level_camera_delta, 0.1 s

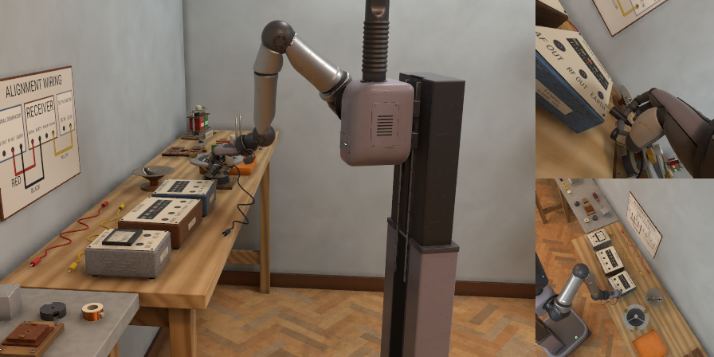R -159 464 1773, -32 91 26, -90 -38 21, 3, tips 15 27 90, 15 48 91, 5 38 52, -9 36 47. Base. Camera 1418, 0 26 96, 100 0 0

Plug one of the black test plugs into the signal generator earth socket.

R492493495519465498497t501505498i501495497m500500500r500500500 B500500500
